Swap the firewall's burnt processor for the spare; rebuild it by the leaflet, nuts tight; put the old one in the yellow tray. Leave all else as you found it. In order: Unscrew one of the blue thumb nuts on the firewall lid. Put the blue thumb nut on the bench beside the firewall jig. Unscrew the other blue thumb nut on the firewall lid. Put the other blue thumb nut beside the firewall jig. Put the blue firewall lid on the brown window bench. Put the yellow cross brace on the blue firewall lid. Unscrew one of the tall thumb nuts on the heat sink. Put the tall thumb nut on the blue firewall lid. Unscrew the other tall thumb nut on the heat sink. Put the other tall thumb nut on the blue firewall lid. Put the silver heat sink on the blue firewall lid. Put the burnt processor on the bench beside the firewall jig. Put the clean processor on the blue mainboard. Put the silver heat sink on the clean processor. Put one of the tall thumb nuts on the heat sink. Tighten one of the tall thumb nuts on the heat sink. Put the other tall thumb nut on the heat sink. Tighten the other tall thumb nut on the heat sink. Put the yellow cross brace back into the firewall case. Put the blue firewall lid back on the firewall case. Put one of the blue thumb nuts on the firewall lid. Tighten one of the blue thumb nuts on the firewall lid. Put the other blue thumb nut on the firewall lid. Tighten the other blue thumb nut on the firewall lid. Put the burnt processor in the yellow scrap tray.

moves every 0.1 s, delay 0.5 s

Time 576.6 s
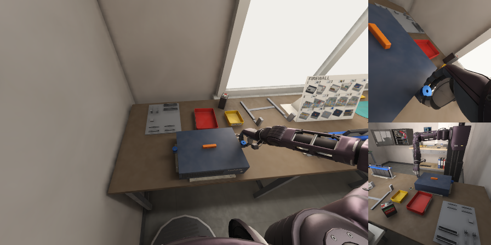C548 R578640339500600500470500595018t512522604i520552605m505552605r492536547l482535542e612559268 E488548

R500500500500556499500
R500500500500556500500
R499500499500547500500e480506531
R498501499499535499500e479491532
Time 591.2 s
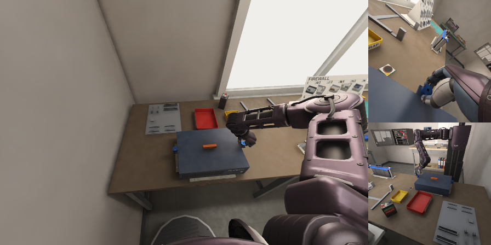C548 R578642338501600500597499477018t512524604i520554605m506554605r492534548l482534544e584554304 E488548

hold
Rt503510498i499495499m499496499r500501500
Rt501502500i500499500m500499500r500501500
R500499500500493500500t500498500i500501500m500501500r500499500
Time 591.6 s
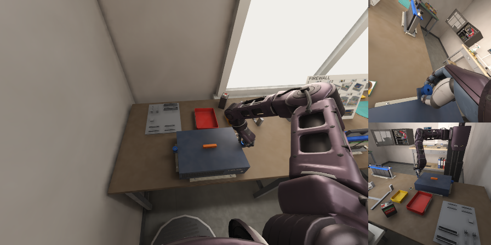C548 R578640338501600500582499443018t512523604i521554605m506554605r492535547l482535543e580551307 E488548

R500499500500472500500t500497500i500503500m501503500r500499500
R500500500500453500500t500497500i500504500m500504500
R499500499500445500500
R498499498500444500500i500503500r500500501l500500501
R498500498500443500500t501500500r500498502e540507467
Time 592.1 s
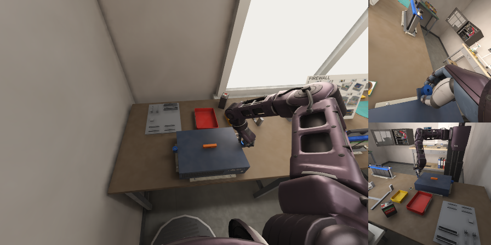C548 R578640338500600500584500446020t512522605i521555606m505555605r492535547l482535543e580551307 E488548

R499500499500443501500t501500500m500501500r500499505l500498504e545518457
R500500499500444501500i499500500l501497504
R500500499501444500500l501499504
R499499500501444500500r500500502l500500503
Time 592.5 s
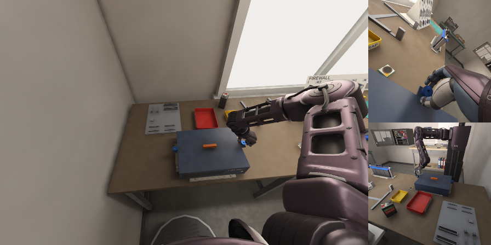C548 R578640338500600500599500516027t512519605i521559606m505559605r492535547l482535543e588548301 E488548

R500499500501445500500r500500502
R501499500501454500500
R501500499500462501500r500500502l501500501
R500500500500467501500
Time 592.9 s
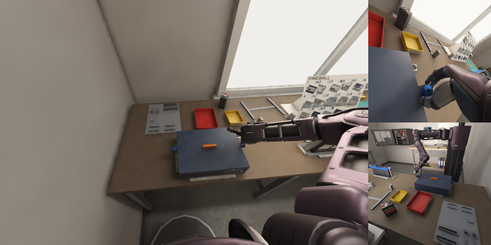C548 R578641338500600499556501583028t512519605i520560606m505560605r492534552l482533547e604553284 E488548

R500499501501478500500
Re503506494
hold
R500500499
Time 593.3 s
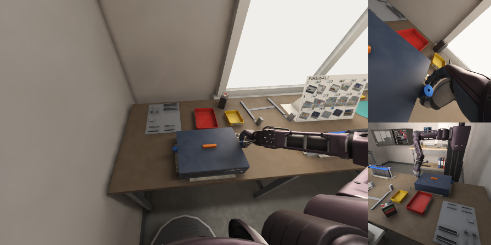C548 R578641338500600499490501599028t512519605i520560606m505560605r492534554l482533549e611555271 E488548

hold
Rt500505500i500494500m500495500
hold
R499499500t500505500i500493500m500495500
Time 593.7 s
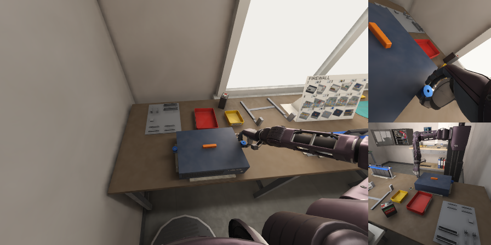C548 R578641338500600500471500596028t512519605i520560606m505560605r492534555l483533550e612557269 E488548

Rt500500499i500497500m500495500
Ri500499500m500494500
R499500499500501500500t501507499i500495499m500498499
R499500499500502500500t501513498i499493498m500497498r500500498l500500498
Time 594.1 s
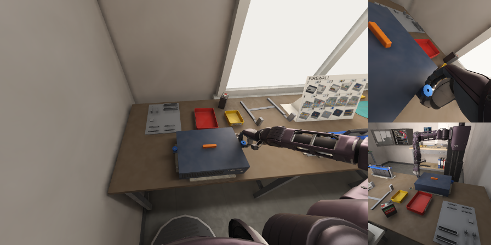C548 R578640338500600500471500596021t512522605i520556606m505556605r492534555l483533550e612557269 E488548

R499500498500514500500t501513497
R499500499500527500500t501513497i499492498m499495498r500500497l500500498
R499500500500535500500i499491497m499494497l500500498
R499500500500543500500t503513497i498490497m499493497r500500498
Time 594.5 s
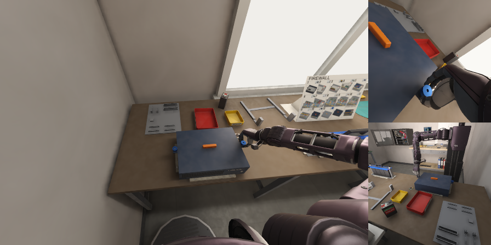C548 R578640338500600500471500596020t512521604i520554606m506553606r492534555l483533550e612557269 E488548

R499500500500551500500t504513496r500500498l501500498e488509523
R499500500500555500500t504515496i498490497r500500498
R499500500500556500500t504517495m500494498r500500498l500500498
R498500500500553499500t504516495r500500498l500500498e474502539
